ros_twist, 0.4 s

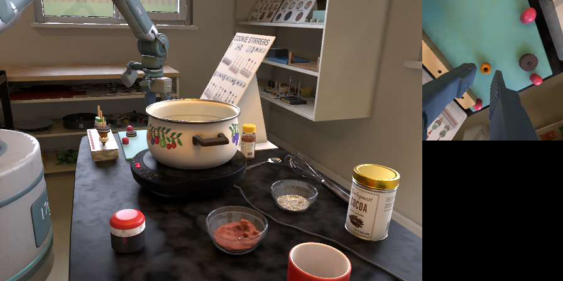R 461 471 67, -2 3 -100, -70 71 4, 28. Base. Camera 284 -710 397, 29 90 -32, 95 -30 2

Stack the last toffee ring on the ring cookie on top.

twist: {linear: {x: -0.002, y: 0.002, z: -0.055}, angular: {x: 0.00, y: 0.00, z: 0.00}}
gripper: {position: 0.028}
cmd_vel: {linear: {x: 0.000, y: 0.000}, angular: {z: 0.000}}
